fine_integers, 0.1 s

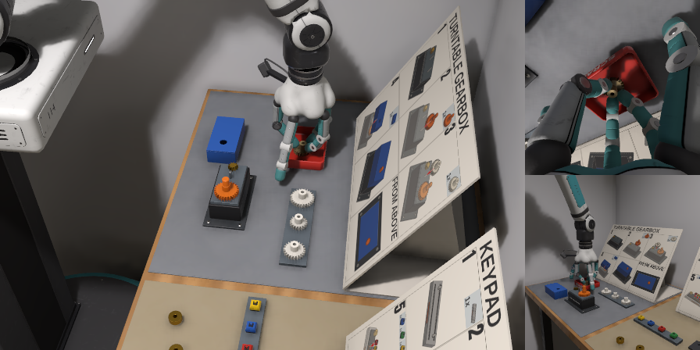R 536 146 27, 0 0 -100, 100 -3 0, 13, tips 0 -15 147, 90 -29 145, 8 12 147, -8 11 147, -95 -31 143. Camera 589 -782 835, -10 71 -69, 99 12 -2
53603,14646,2728,22517,21892,45,1281,0,-1501,14666,8952,-2929,14458,839,1159,14676,-806,1133,14665,-9531,-3106,14274

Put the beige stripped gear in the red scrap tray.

53649,14666,3713,22519,21891,39,1975,0,-2001,14666,9252,-3029,14358,1139,1559,14676,-1106,1633,14665,-9731,-3206,14174
